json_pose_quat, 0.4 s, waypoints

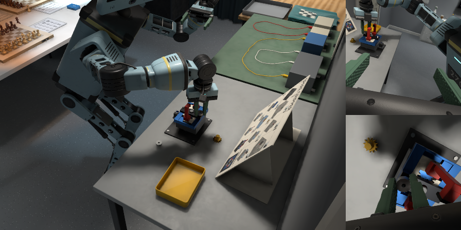R 557 -395 105, 0 0 -100, -94 -34 0, 22. L 463 67 261, -27 -94 -21, -96 27 4, 110. Base. Camera 610 -1293 870, -13 74 -66, 98 18 0
{"right": {"position": [0.557, -0.395, 0.105], "rotation": [0.001, 0.818, -0.576, 0.001], "gripper": 0.022}, "left": {"position": [0.463, 0.067, 0.261], "rotation": [0.508, 0.481, -0.612, 0.368], "gripper": 0.110}, "base": [0.000, 0.000, 0.000]}

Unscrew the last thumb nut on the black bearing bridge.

{"right": {"position": [0.555, -0.394, 0.104], "rotation": [-0.003, 0.984, -0.179, -0.002], "gripper": 0.014}, "left": {"position": [0.462, 0.067, 0.261]}}
